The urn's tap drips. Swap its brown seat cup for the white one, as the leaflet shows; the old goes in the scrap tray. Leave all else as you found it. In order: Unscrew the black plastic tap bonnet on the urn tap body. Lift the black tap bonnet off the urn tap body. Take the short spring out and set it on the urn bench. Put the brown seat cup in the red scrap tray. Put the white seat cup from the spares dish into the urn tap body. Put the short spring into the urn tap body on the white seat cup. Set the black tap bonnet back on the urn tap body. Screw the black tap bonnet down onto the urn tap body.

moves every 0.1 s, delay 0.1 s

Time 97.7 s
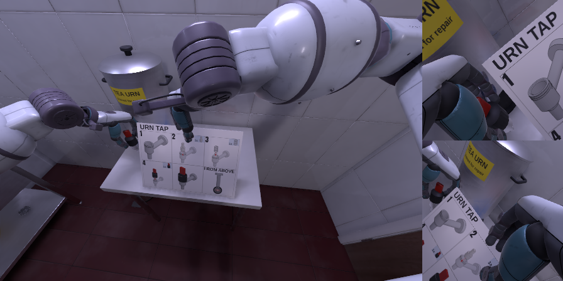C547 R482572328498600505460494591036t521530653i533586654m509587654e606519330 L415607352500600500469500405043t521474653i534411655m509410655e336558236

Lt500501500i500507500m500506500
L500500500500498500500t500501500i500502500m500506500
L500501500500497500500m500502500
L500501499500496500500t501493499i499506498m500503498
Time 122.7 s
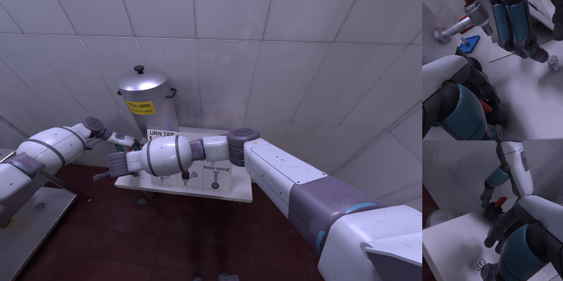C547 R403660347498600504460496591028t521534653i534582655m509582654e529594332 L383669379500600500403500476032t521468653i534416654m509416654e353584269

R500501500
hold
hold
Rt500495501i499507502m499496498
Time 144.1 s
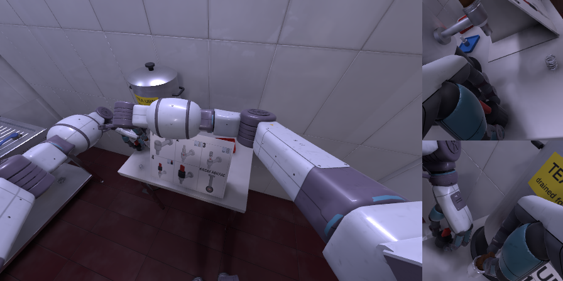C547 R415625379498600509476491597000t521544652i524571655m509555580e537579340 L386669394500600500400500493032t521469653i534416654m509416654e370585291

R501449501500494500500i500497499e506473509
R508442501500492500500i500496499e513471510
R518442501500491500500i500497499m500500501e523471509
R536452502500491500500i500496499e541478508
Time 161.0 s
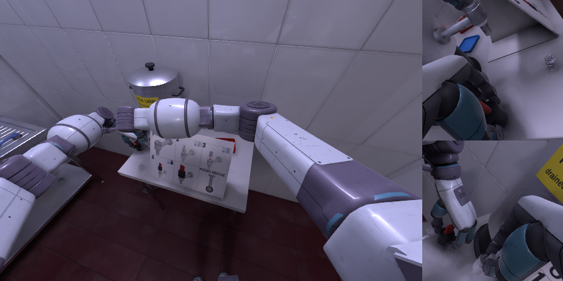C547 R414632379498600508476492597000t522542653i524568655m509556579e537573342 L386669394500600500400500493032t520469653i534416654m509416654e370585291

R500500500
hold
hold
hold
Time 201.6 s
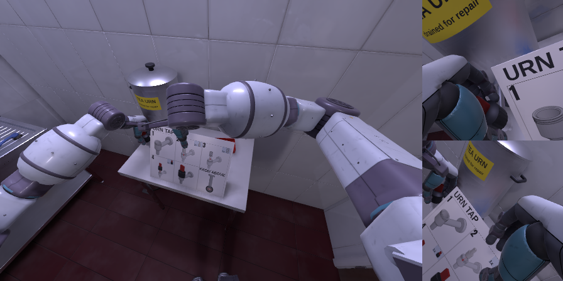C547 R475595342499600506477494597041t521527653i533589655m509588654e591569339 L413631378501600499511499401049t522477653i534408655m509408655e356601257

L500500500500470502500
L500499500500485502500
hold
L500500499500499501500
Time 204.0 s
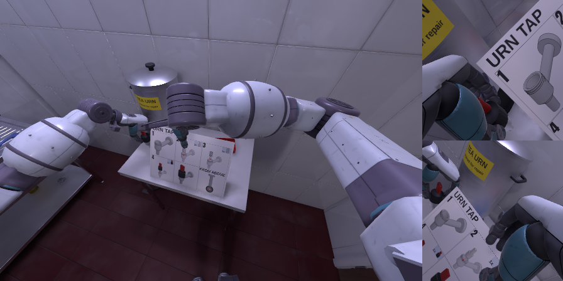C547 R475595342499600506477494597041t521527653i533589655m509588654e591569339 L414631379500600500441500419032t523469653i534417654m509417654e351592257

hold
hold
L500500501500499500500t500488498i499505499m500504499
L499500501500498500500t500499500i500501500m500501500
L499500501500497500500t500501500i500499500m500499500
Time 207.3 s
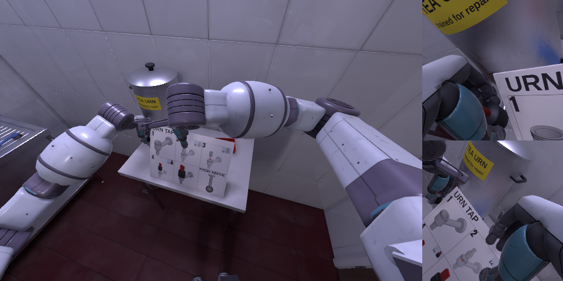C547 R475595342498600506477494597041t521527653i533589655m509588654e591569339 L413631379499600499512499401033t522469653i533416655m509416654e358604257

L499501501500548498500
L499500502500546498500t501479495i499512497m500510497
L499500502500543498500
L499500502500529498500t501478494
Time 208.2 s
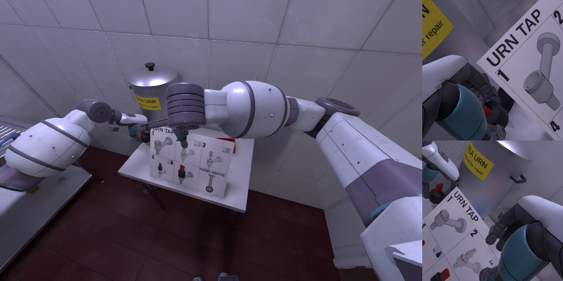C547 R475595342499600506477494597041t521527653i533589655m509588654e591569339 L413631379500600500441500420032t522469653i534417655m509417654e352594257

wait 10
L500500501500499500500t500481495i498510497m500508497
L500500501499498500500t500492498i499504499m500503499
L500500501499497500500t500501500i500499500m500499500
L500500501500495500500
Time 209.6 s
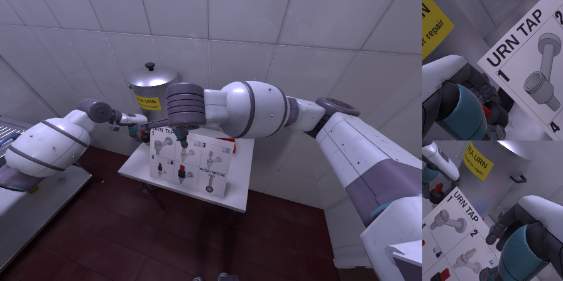C547 R475595342499600506477494597041t521527653i533589655m509588654e591569339 L413631379500600499442499418033t522470653i534417655m509417654e352594257

L500500500501491500500i500499500m500499500
L500500499500485500500t500499500i500499500m500499500
L501500499500472500500t501501500i500497500m500498500e514528494
L501500500500458501500t501505500i500493500m500494500e528545496
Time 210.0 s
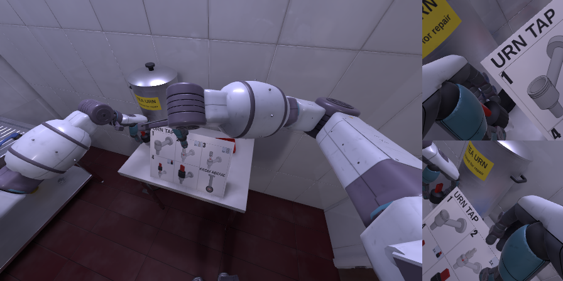C547 R475595342499600506477494597041t521527653i533589655m509588654e591569339 L413631379500600499456499410037t522472653i534415655m509415655e352595255

L502502499500448501500t500507500i500492500m500492500
L501498500501444502500t499504500i500495500m500494500
L501499499501450502500t499501500e527521520
L501501499500460502500t500499500i499501500
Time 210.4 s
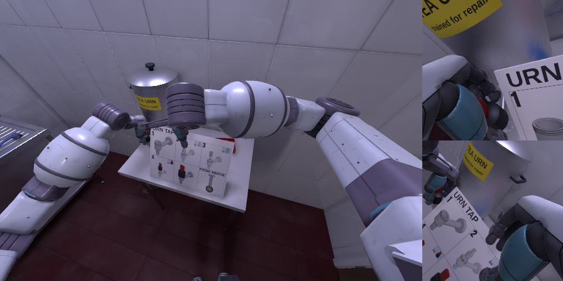C547 R475595343499600506477494597041t521527653i533589655m509588654e591568339 L413631379502600500526499403050t522478654i534407655m509408655e363610257

L500499500500474502500e516507517
L500500500500488502500t500499500
hold
hold
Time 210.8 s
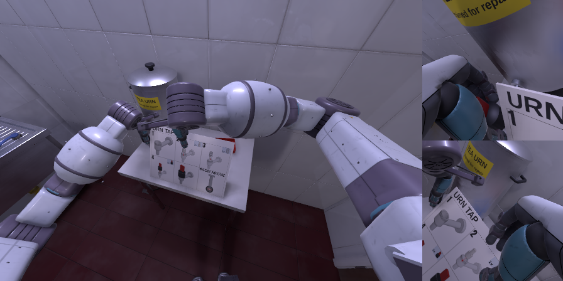C547 R475595342499600506477494597041t521527653i533589655m509588654e591568338 L413631378500600500554500416049t522477654i533408655m509407655e369614262

hold
Lt500497500i500503500m500502500
Lt500494500i500506500m500505500
L500500500500501500500i500506500m500505500
Lt500495500i500506500m500505500
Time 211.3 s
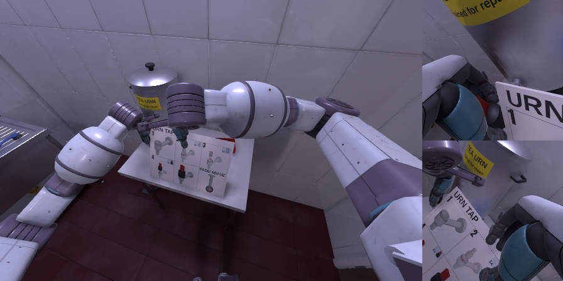C547 R475595342499600506477494597041t521527653i533589655m509588654e591569338 L413631378500600500554500416041t522473654i533412655m509411655e369614262

L500500500500502500500t500495500i500506500m500505500
L500500500500502500500t499500500i500501500m500505500
L500500500500504500500m500502500
L500500500500508500500t500491498i500506499m500503499
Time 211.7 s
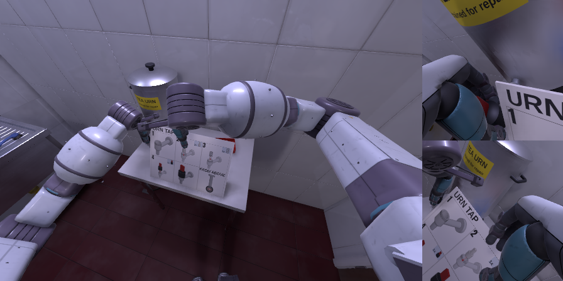C547 R475595342499600506477494597041t521527653i533589655m509588654e591569339 L413631378500600500552500414035t522470654i534415655m509415655e369614262

L500500500499521500500t501483496i499510498m500506498
L500500500499535499500t501483496
L499500500500546499500t502483496i499509497m500507497
L499500501500551498500t502480495i499511497m499508497e469469484
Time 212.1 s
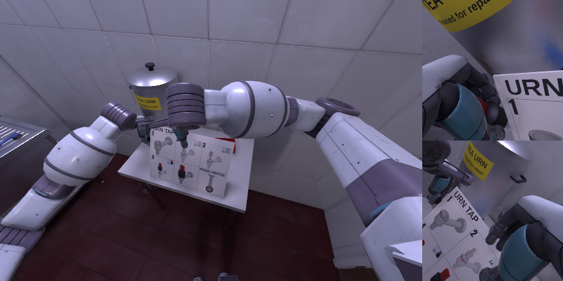C547 R475595342498600506477494597041t521527653i533589655m509588654e591569338 L413631378499600499527499404033t521469653i534416655m509416655e364610258

L499500501500550498500t502478495i499512497m499509497
L499500501499548498500t502478494i498512497
L500500502500541498500m500508497
L500499502500525498500e497490507
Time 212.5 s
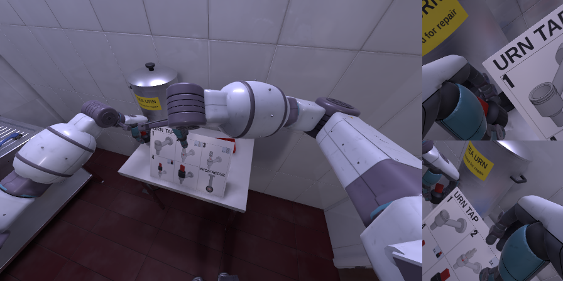C547 R475595342499600506477494597041t521527653i533589655m509588654e591569339 L413631379498600499453499412032t522469653i534417655m509417654e354599256

hold
hold
hold
L500499501500499500500t501480495i499510497m500506498
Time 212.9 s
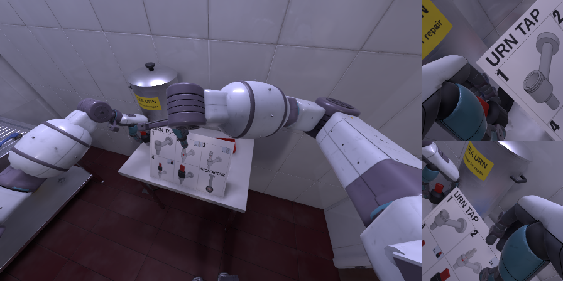C547 R475595342499600506477494597041t521527653i533589655m509588654e591569339 L414631379500600500440500420032t522469653i534417655m509417654e354597257

L501499500500498500500t500491498i499505499m500503499
L501499500500496500500t500501500i499500500m499500500
L501499499500495500500i500499500m500499500
L501500499500491500500i500499500
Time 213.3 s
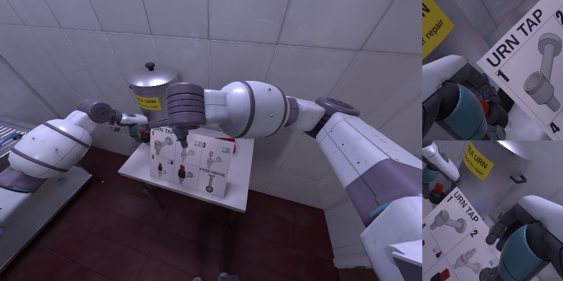C547 R475595342499600506477494597041t521527653i533589655m509588654e591569338 L414631379500600500444500417036t522472654i534416655m508416654e354597256

L500500499500486500500t501500500i500499500m500499500
L501500500500474500500t501501500i500498500m500498500e506515495
L500500500500462501500t501505500i500494500m500494500
L501501499500454501500t500507500i500493500m500493500
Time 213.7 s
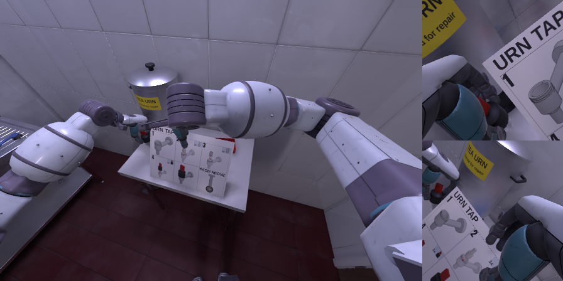C547 R475595342499600506477494597041t521527653i533589655m509588654e591568338 L414631378500600499467500405038t522472654i534414655m509414654e354599255

L501499500501449501500t499504500m500495500
L501500500501449501500t499501500
L501500501501456502500
L501499501500468502500
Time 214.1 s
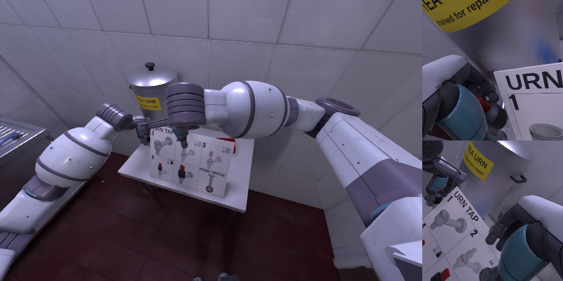C547 R475595342499600506477494597041t521527653i533589655m509588654e591569339 L413631378501600500541500409049t522477653i534408655m509408654e365611259

L501500500500483502500
hold
hold
hold
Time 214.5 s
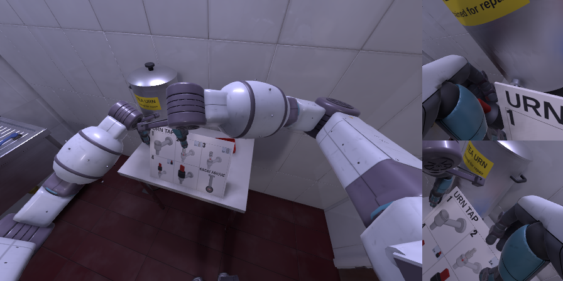C547 R475595342499600506477494597041t521527653i533589655m509588654e591569338 L414631378500600500554500416049t521477653i534407655m509408654e368613262

L500500500t500498500i500502500
L500500501499501500500t500494500i500506500m500504500
Lt500494500i500506500m500505500
L500500500500501500500t500494500i500506500
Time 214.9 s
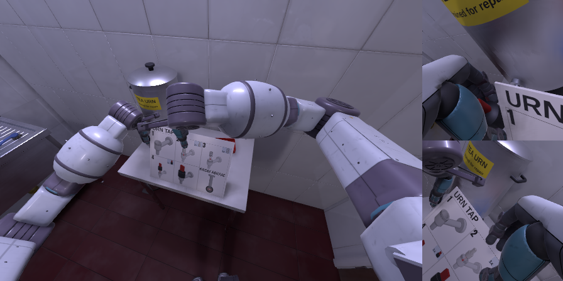C547 R475595342499600506477494597041t521527653i533589655m509588654e591569338 L414631378500600499553500415043t522473654i534411655m509410654e368613263

L500500499500501500500t500495500i500507500m500505500
L500500499500502500500t500500499i500506500m500505500
L500500500500504500500i500501499m500505500
L500501500500509500500t500494499i499505499m500501500
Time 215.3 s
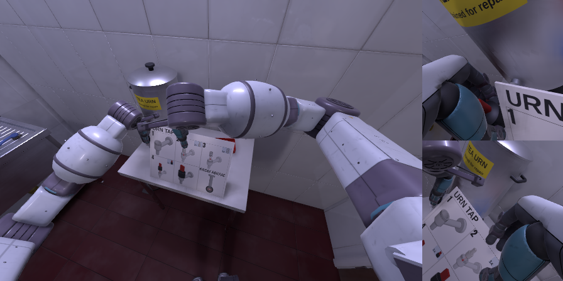C547 R475595342499600506477494597041t521527653i533589655m509588654e591569338 L414631378500600500551500414036t522471653i534416655m509415655e368612262

L501501499500521500500t501485498i499508498m500503499
L500500499500534499500t501478495i499512497m500506497
L500501499499544499500t502478494i498513496m500508496
L499501500499548498500t502478494m500510496e470469484
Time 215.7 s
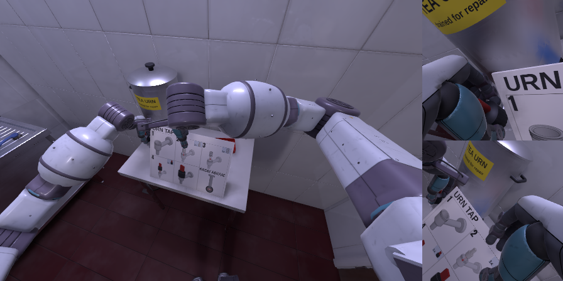C547 R475595342498600506477494597041t521527653i533589655m509588654e591569339 L414631378499600499520500402032t522468653i535416655m509415654e363609258

L499500500500548498500i498514497m500510497
L499500500500547498500
L500500501500543498500
L500500501500528498500
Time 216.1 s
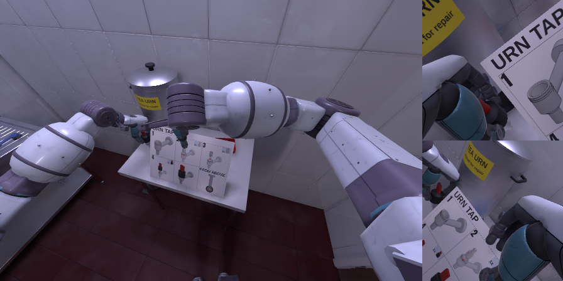C547 R475595342499600506477494597041t521527653i533589655m509588654e591569339 L414631378498600500455499410032t521468653i535417655m509416654e354599255

L500500501500512498500
hold
hold
L500500500500499500500t502483496i498509497m500506498
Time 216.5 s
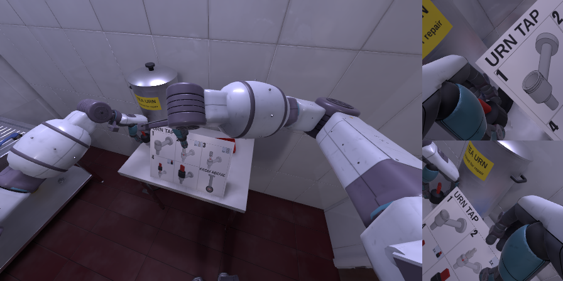C547 R475595342499600506477494597041t521527653i533589655m509588654e591569339 L414631378500600500441500420032t522468653i535417655m509416654e353597256

L500500500500498500500t501494499i499503499m500502499
L500500501500497501500t500501500i500499500m500499500
L500500501500495500500
L500500500500491500500i500499500
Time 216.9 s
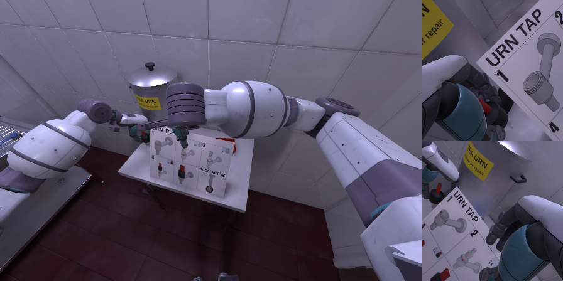C547 R475595342499600506477494597041t521527653i533589655m509588654e591569339 L414631378500600500443500418035t521471653i535416655m509415654e353597256

L500500500500485500500t501500500m500499500
L501500500500474501500t501502500i500497500m500497500e505511495
L501500500500462501500t501506500i500492500m500492500
L501500499500454501500t500507499
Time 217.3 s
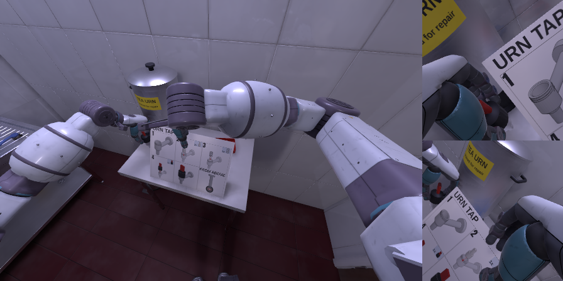C547 R475595342499600506477494597041t521527653i533589655m509588654e591569339 L414631378500600499475499403042t522473653i535412655m509411654e355601254

L501500500501449501500t500504499i499495499m500496500
L501500500501449501500t500501500i499499499m500500501
L501500500501457502500m500501500
L500499501500469502500t500499501
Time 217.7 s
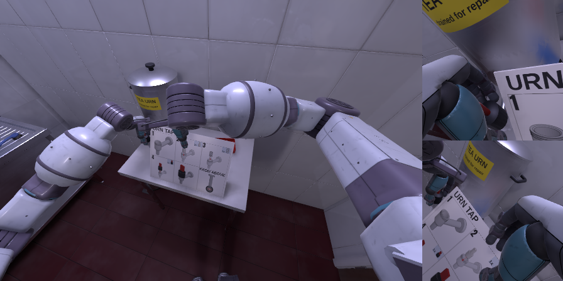C547 R475595342499600506477494597041t521527653i533589655m509588654e591569339 L413631378501600500541499409050t522477653i534408654m509407655e364610260

L501499500500483502500
Lt500499500
hold
hold
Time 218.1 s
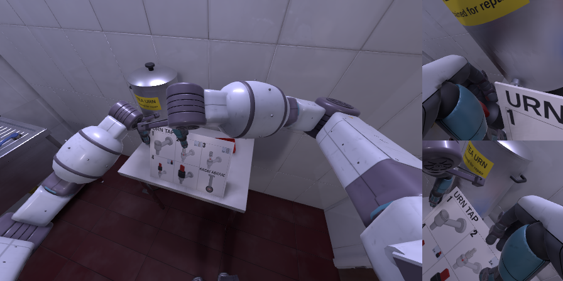C547 R475595342499600506477494597041t521527653i533589655m509588654e591569338 L414631378500600500554500416049t522476653i534408654m509408654e368612263

Lt500499500
L500501501499501500500t500496500i500503500m500504500
Lt500495500i500504500m500505500
L500500500500501500500t500495500i500504500
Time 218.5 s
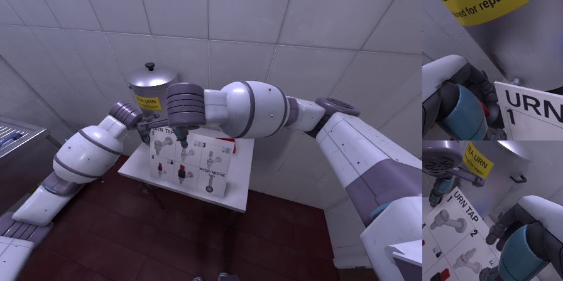C547 R475595342499600506477494597041t521527653i533589655m509588654e591569338 L414631378500600499553499415042t522473653i534410654m509411654e368612263

L500500500500501500500t500496500i500504500m500505500
L499500500500502500500t500496500i500504500m500505500
L500500500500504500500t499500500i500504500m500505500
L500500500500509500500t499501500i500504500m500499500
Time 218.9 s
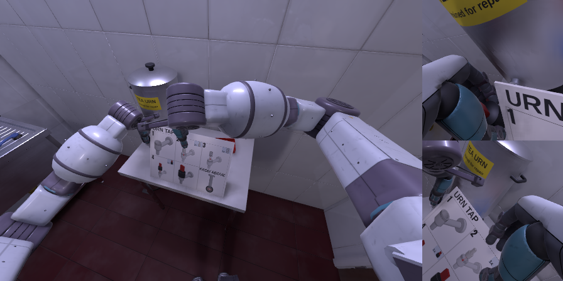C547 R475595342499600506477494597041t521527653i533589655m509588654e591569339 L413631378500600499551500414036t522470654i534414654m509415655e367612263

L500501500500521499500t500496499i500501500m500502499
L500501499500534499500t501487497i499503499m500506498
L499501499500543499500t501480495i499506498m500509497
L499501500500548499500t501478495i499508498m500511497e470469485
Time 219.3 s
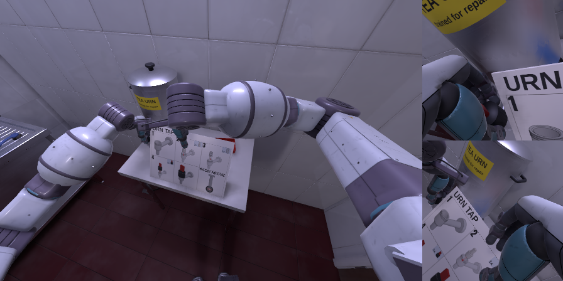C547 R475595342498600506477494597041t521527653i533589655m509588654e591569339 L414631378499600499512499401033t522468653i533415654m509415654e360606257

L499500500500548498500t501480495i499509498
L499500500499546498500
L499500501499543498500m499511496
L500500501500529498500
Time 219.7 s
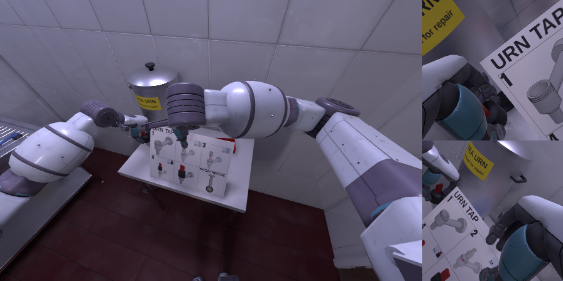C547 R475595342499600506477494597041t521527653i533589655m509588654e591569338 L414631378498600499456499410032t523468653i534416654m509415654e353598255

L500500501
hold
hold
Lt499482495i499507498m500509497
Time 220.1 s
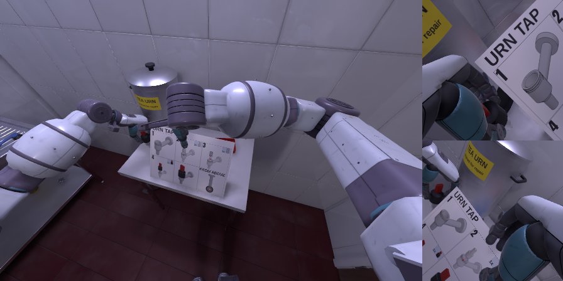C547 R475595342499600506477494597041t521527653i533589655m509588654e591569339 L414631378500600500441500419032t523468653i534416654m508416654e353596256

Lt499490498i499504499m500505499
L500500501500499500500t500499500i500501500m500501500
L500500501500498500500t500501500i500499500m500499500
L500500500500496500500
L500500500500494500500i500499500m500499500
L500500500500490500500t500500499i500498500m500499500
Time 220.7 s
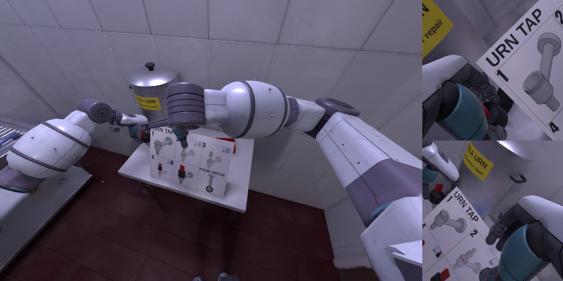C547 R475595342499600506477494597041t521527653i533589655m509588654e591569338 L414631378500600500443500418036t523471653i534415654m508415654e353596256

L500500500500481500500t500503500i500495500m500495500
L500501500500468501500t500506500i500494500m500494500e506514495
L500501500500458501500t499505500
L501500500500452501500t499503500
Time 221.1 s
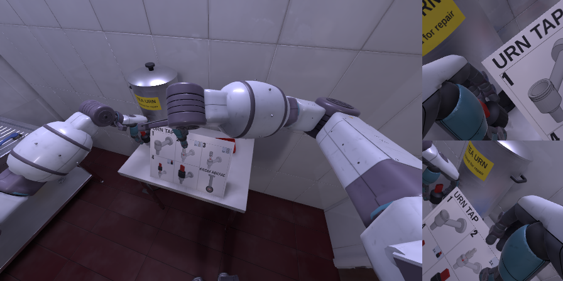C547 R475595342499600506477494597041t521527653i533589655m509588654e591569338 L413631378500600499474499403045t523475653i534409654m508409654e355601254

L501499500501448501500m501499500
L501500500501452502500t499500500
L501500500501461502500
L500499500500475502500
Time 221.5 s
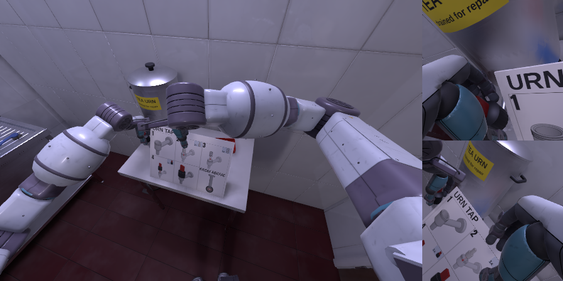C547 R475595342499600506477494597041t521527653i533589655m509588654e591569339 L413631378501600500533499406049t522477653i534408654m509408654e362608258

L500500500500488502500
hold
hold
L501500499499500500500
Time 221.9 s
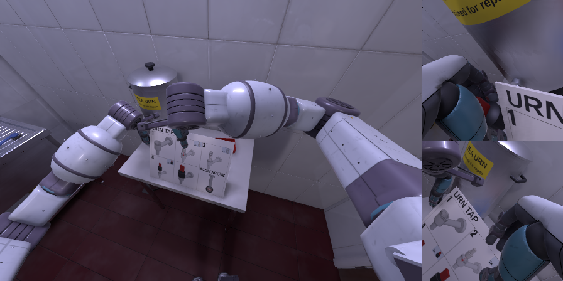C547 R475595342499600506477494597041t521527653i533589655m509588654e591569338 L413631378500600500554500416048t521477653i534408654m509408654e367611262

L501500500
hold
hold
Li500499500
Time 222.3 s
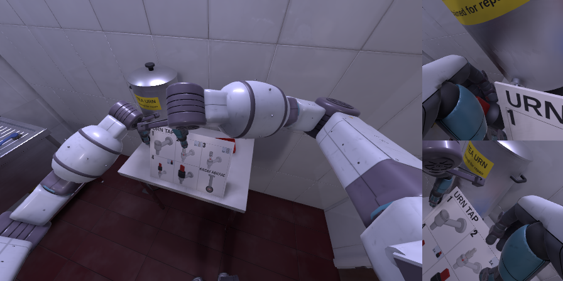C547 R475595342499600506477494597041t521527653i533589655m509588654e591569338 L413631378500600499554500416048t521477653i534408654m509408654e367611263

Lt500496500i500503500m500504500
L500500500500501500500t500495500i500504500m500505500
Lm500505500
L500500500500501500500t500496500i500504500m500505500
L500500500500501500500t500497500i500504500m500505500
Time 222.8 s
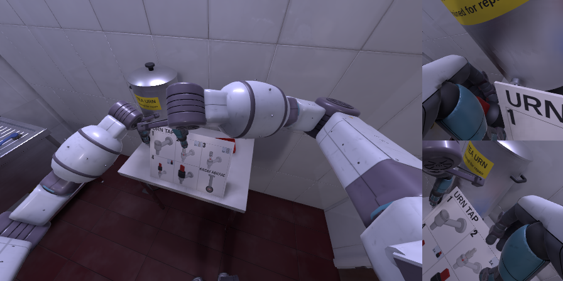C547 R475595342499600506477494597041t521527653i533589655m509588654e591569338 L413631378500600499553499415039t522472653i534412654m509413654e367611263

L499500500500502500500t500496500i500504500m500505500
L500500500500504500500t500502500i500504500m500499500
L500500500500509500500t500497499i500501500m500502499
L500501499500521500500t500488498i499503499m499506498
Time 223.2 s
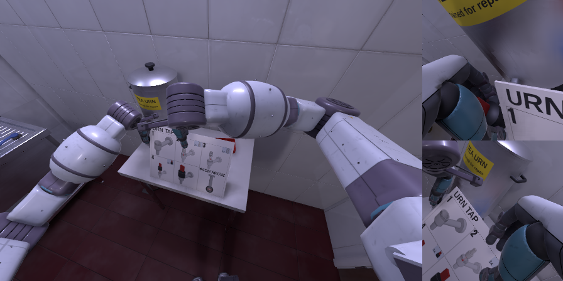C547 R475595342499600506477494597041t521527653i533589655m509588654e591569338 L413631378500600499549500413037t522472653i534415654m509415655e366611262

L500501499500534499500t501481496i499506498m499510497
L499500499500543499500t501484497m500508498e471475479
L499500500500548498500t500484496i499507499m500509497e470466484
L499500500500548498500t500482495i499508498m500510496
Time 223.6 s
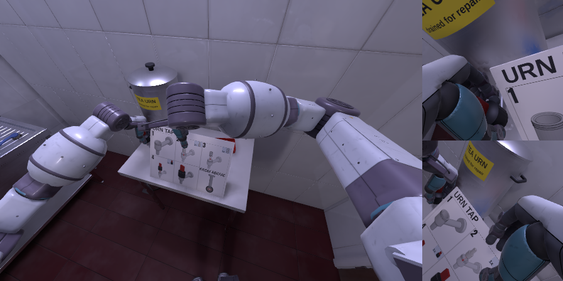C547 R475595342499600506477494597041t521527653i533589655m509588654e591569339 L414631378498600499503499400033t523469653i534415654m509416655e359605257

L499500500500546498500t500481495m500511496
L500500500500543498500i499509498
L500500501500529498500
hold
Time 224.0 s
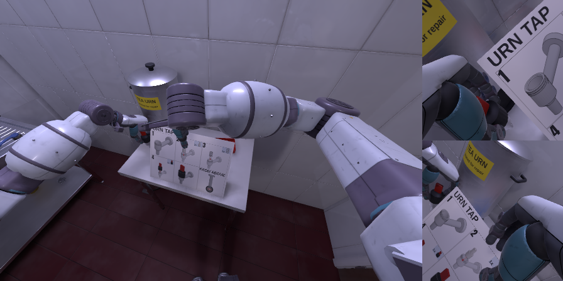C547 R475595342499600506477494597041t521527653i533589655m509588654e591569338 L413631378499600500444500417033t522469653i534416654m509416654e352595255

hold
hold
hold
Lt500489498i499504499m500506498
L501500500499498500500t500499500i500501500m500501500
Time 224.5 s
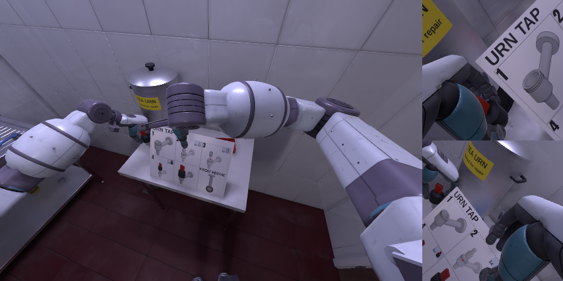C547 R475595342499600506477494597041t521527653i533589655m509588654e591569339 L413631379500600500441500419033t522469653i534416654m509416654e352595256

L501500500499497500500t500501500i500499500m500499500
L500500500500495500500
L500500500500491500500i500499500m500499500
L500500499500486500500t501500500i500498500m500499500
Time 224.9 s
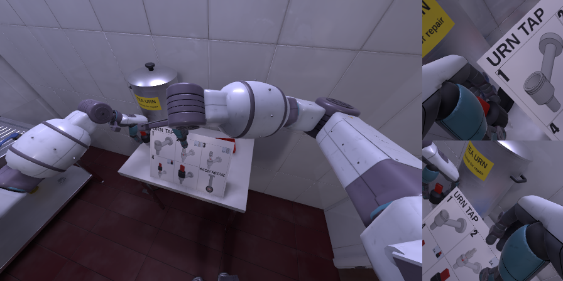C547 R475595342499600506477494597041t521527653i533589655m509588654e591569338 L414631378500600499447500415037t522471653i534415654m509415654e352595256

L500500500500476501500t501504500i500495500m500495500
L500500500501467501500t500506500i500494500m500492500
L501500500501461501500t499504500m500494500
L501500500501460501500m500498500
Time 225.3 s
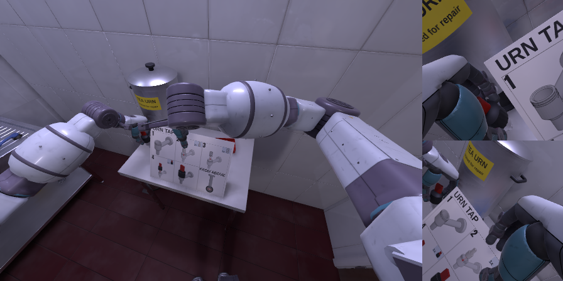C547 R475595342499600506477494597041t521527653i533589655m509588654e591569339 L413632378500600499479499402047t522475653i534409654m509408655e352597254

L500499500500460501500
L500500500500461501500
L500500500500464502500
L501501500500469502500
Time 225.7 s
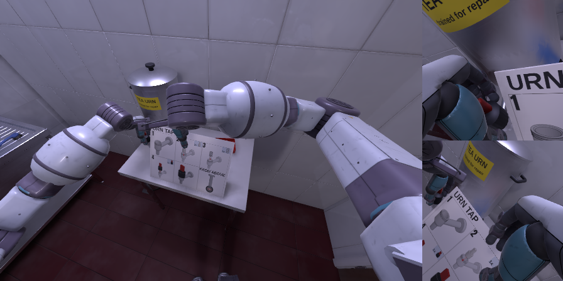C547 R475595342499600506477494597041t521527653i533589655m509588654e591569339 L413631378501600500539499408048t522476653i534408654m509408655e361606260

L501500500500481502500e513507514
L501500500500492501500
hold
hold
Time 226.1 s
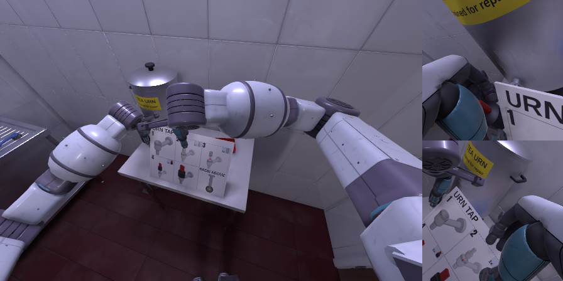C547 R475595342499600506477494597041t521527653i533589655m509588654e591569338 L414631378500600500554500416048t522476653i534408654m509408655e364608263

hold
Lt500496500i499503500m500504500
L500501500500501501500t500494500i499505500m500505500
Lm500505500
